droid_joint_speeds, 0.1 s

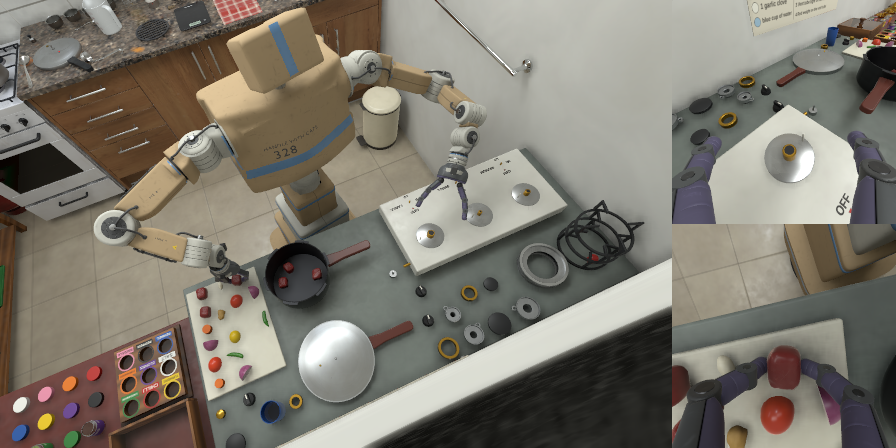R joints 90 77 -121 126 -64 -18 71, 225 -416 830, 0 0 -100, 43 90 0, 29, tips 0 -23 145, 0 22 146. L joints 30 57 -19 100 -59 6 144, 472 271 985, 49 -69 -53, -82 -58 0, 126, tips 0 75 146, 0 -74 147. Torso joints 528. Base. Camera 798 -250 1970, -43 19 -88, 54 84 -8

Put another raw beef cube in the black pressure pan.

[0.35, 0.11, 0.24, 0.31, -0.54, 0.28, 0.36, 0.89, 0.000, 0.000, 0.000, 0.000, 0.000, 0.000, 0.00, 0.00, 0.00, 0.00, 0.00, 0.00, 0.00, 0.00, 0.000, 0.000, 0.000, 0.000, 0.000, 0.000, 0.000, 0.000, 0.000, 0.00]
